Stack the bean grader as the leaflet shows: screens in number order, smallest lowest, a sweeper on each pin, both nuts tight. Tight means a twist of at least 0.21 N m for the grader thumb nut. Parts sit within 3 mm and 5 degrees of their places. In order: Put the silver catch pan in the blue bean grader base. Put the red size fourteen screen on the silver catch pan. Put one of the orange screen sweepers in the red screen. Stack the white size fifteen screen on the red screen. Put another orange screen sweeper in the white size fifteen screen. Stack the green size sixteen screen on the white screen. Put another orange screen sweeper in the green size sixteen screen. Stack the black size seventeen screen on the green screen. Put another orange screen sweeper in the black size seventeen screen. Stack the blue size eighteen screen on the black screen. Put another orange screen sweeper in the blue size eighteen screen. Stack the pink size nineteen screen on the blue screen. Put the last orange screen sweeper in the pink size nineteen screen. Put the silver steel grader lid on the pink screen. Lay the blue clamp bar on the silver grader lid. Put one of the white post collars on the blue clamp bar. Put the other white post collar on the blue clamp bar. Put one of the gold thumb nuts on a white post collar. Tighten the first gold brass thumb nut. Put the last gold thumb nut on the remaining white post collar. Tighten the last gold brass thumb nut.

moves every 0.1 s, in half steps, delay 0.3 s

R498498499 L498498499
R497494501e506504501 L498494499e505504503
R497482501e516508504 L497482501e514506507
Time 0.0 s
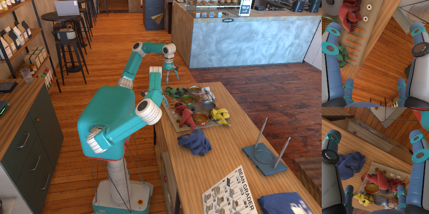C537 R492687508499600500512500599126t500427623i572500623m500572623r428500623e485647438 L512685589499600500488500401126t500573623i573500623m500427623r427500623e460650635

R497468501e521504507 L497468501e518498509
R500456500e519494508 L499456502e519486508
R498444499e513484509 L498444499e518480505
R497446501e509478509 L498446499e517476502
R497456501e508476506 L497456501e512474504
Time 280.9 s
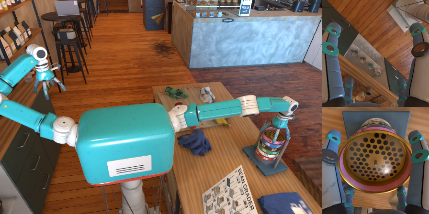C537 R667713474500600500455500411126t500427623i571500624m500571624r429500624e600646450 L351655491500600499598500521126t500573623i573500623m500427623r427500623e318634436

R499452497m500501500
R501460498
R501478498
hold
hold
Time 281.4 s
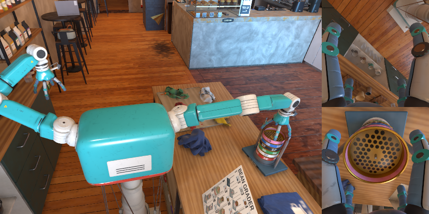C537 R667706474500600500455500411126t500427623i572500623m500572623r427500623e600643449 L351655491500600499598500521126t500573623i573500623m500427623r427500623e318634436

hold
hold
hold
R499498502
hold
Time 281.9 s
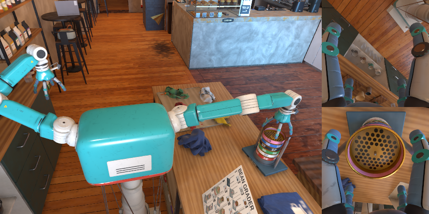C537 R667703474500600500455500411126t500427623i572500623m500573623r427500623e600643449 L351655491500600499598500521126t500573623i573500623m500427623r427500623e318634436

hold
R500478500t500502500i499500500m500498500r502500500
R495462504500502500500t500511500i490500500m500490500r510500500
R476470524500506500500t500512500i488500500m500488500r512500500e495488484
R453488545500510500500t500511499i490500499m500489499r510500499
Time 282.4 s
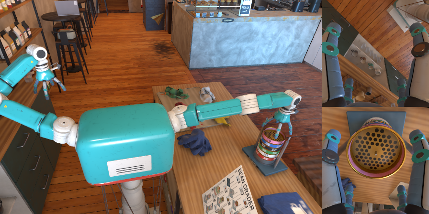C537 R667703475500600500455500411126t500427623i572500623m500573623r427500623e600643449 L351655491500600499598500521126t500573623i573500623m500427623r427500623e318634436

R437506559500514500500t500507499i490500499m500490499r510500499
R429522566500516500500t500506500i489500500m500489500r511500500
R427528570500516500500t500505500i488500500m500488500r512500500
R427528570499516502500t500505500i488500500m500487500r512500500
R427528570499516502500t500506500i488500500m500488500r512500500
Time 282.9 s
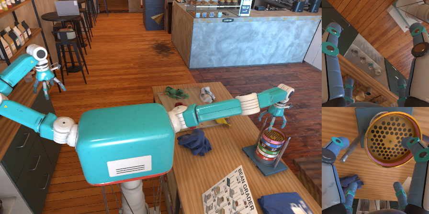C537 R658699484500600500449500414103t500442623i558500623m500558623r442500623e597638445 L351655491500600499598500521126t500573623i573500623m500427623r427500623e319634436

R427528570500516500500t500508500i488500500m500488500r512500500
R425528569502516501500t500509500i488500500m500488500r512500500e505506521
R425528569502516501500t500509500i488500500m500488500r512500500e507512529
R429528571500516500500t500511500i488500500m500488500r512500500e507512538
R427530570500516500500t500512500i489500500m500493500r511500500
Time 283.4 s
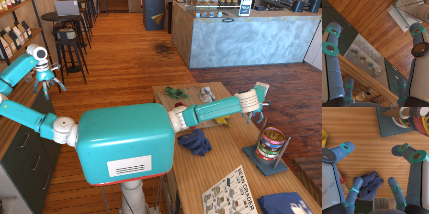C537 R638707503500600499436500423076t500451623i541500623m500540623r459500623e597636447 L351655491500600499598500521126t500573623i573500623m500427623r427500623e319634436

R426528572500516500500t500512500i495500500m500495500r506500500
R426528567500516500500t500512500i496500500m500496500r504500500
R424526566500518500500t500503499i494500498m500494498r506500498
R422526563500520500500t500512495i478500490m500478490r521500490
R414522552500518500500t500502500i497500499m500497499r503500499
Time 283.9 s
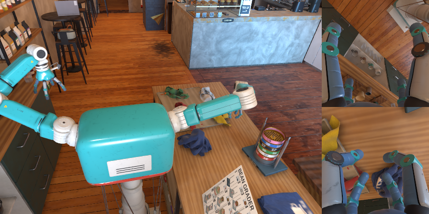C537 R617716523500600500425500433045t500468623i525500623m500526623r475500623e598639458 L351655491500600499598500521126t500573623i573500623m500427623r427500623e318634436

R408518542502514501500t500512496i487500494m500487494r513500494
R400512531502514501500t500497503i511500505m500510505r489500505
R397510523500514500500t500498502i510500504r490500504
R398510518500516500500
R398508518500516500500
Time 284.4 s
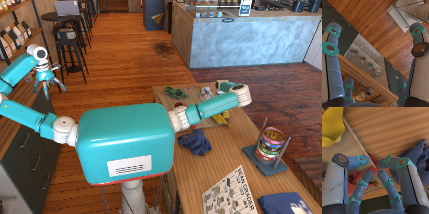C537 R594723540500600500416500446021t500479621i513500619m500514619r487500619e598645472 L351655491500600499598500521126t500573623i573500623m500427623r427500623e318634436

R396508517500516500500
R396508517500516500500e478516559
R398506521500516500500m500501500
R399502528500516500500
R402500536500516500500
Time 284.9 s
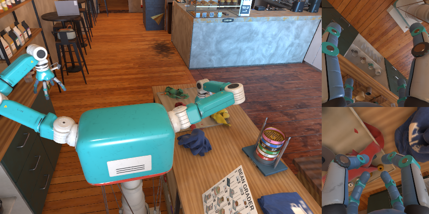C537 R566727546500600500409500459032t500477623i523500623m500522623r477500623e596650484 L351655491500600499598500521126t500573623i573500623m500427623r427500623e318634436

R406494545502516501500
R410490554500516500500
R415486559500516500500
R414484561502516501500
R415486562502516501500
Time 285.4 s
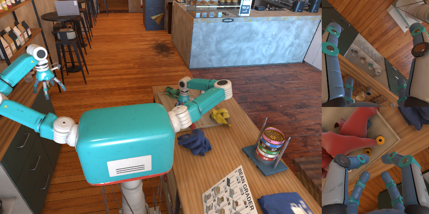C537 R538728555500600500404500473032t500477623i523500623m500523623r477500623e585655504 L351655491500600499598500521126t500573623i573500623m500427623r427500623e319634436

R416486560500516500500
R415484559500516500500
R415484559503516499500
R421486555503514499500
R439490542500510500500
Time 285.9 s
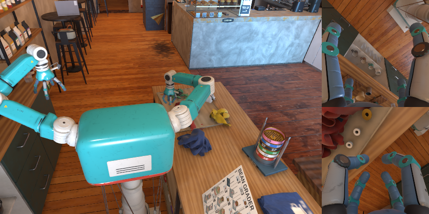C537 R514725572500600499401500488032t500477623i523500623m500523623r477500623e565660522 L351655491500600499598500521126t500573623i573500623m500427623r427500623e319634436

R461492527500508500500
R482494513502504501500
hold
hold
R499498497
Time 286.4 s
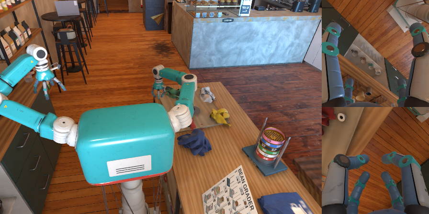C537 R496722586500600499400500500032t500477623i523500623m500523623r477500623e542662531 L350655491500600499598500521126t500573623i573500623m500427623r427500623e319634436

R501498498
R501496498 B507500503
B518500506
B530500512
B541501519
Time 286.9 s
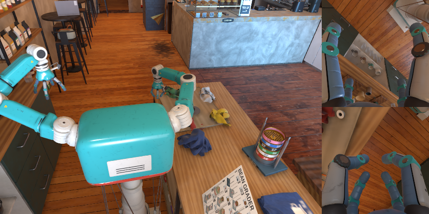C537 R495722586500600500400500500032t500477623i523500623m500523623r477500623e541662531 L351655491500600499598500521126t500573623i573500623m500427623r427500623e318634436

R498502504 B550502525
B557503525
R498498499 B561504523
B562504520
B561505515
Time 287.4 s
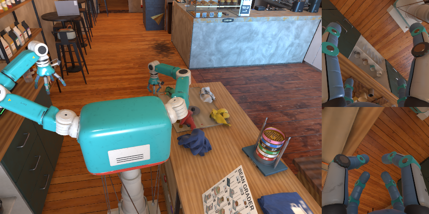C537 R486722606500600500400500497032t500477623i523500623m500523623r477500623e534662552 L345655505500600499597500524126t500573623i573500623m500427623r427500623e315634449

R504496497 B556505511
B548505504
R503494495 B538506498
B526506492
B513507483
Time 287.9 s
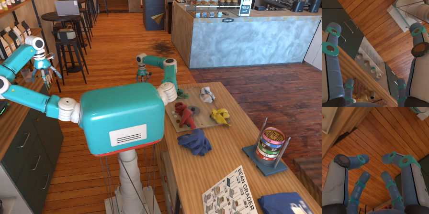C537 R461722640500600500401500487032t500477623i523500623m500523623r477500623e514662591 L331655526501600499594500534126t500573623i573500623m500427623r427500623e307634466

hold
hold
R500496496
hold
hold
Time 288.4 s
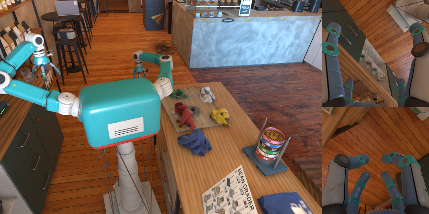C537 R456722651500600500401500486032t500477623i523500623m500523623r477500623e510662603 L327655537501600499594500534126t500573623i573500623m500427623r427500623e303634477

hold
hold
hold
hold
R515504506500506500500 B500500500
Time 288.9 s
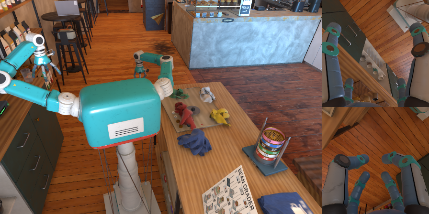C537 R457722651500600500401500487032t500477623i523500623m500523623r477500623e510662602 L327655537501600499594500534126t500573623i573500623m500427623r427500623e303634477

R529512513500512500500
R549524523500520500500
R565532532500526500500
R572536536500530500500
R571536533500532500500
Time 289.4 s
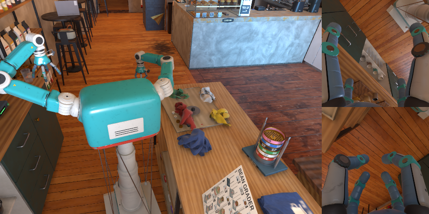C537 R460724652500600500400500491032t500477623i523500623m500523623r477500623e512663602 L327655536501600499594500534126t500573623i573500623m500427623r427500623e303634477

R573538529500532500500
R573538529502530501500
R570538526502530501500
R567538519500530500500
R565536510500528500500
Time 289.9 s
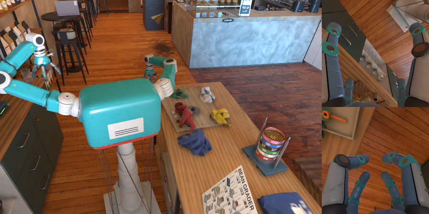C537 R479734661500600499402500519032t500477623i523500623m500523623r477500623e518669602 L327655536501600499594500534126t500573623i573500623m500427623r427500623e303634477

R564532502501524498500
R552524496501518498500
R533514493500510500500
R517506493500504500500
hold
